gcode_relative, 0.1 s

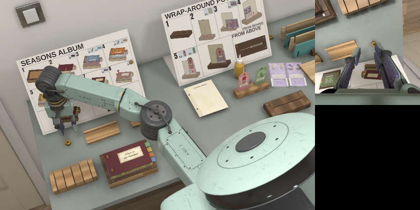R 836 302 110, 0 0 -100, 34 94 0, 34. Base. Camera -224 288 1337, 62 -19 -76, -39 -92 -9

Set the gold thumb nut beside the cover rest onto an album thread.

G91 G1 X0.0 Y0.0 Z0.0 A-0.1 B0.2 C0.0 S34.1
M100 (base) 2.1 2.2 0.0
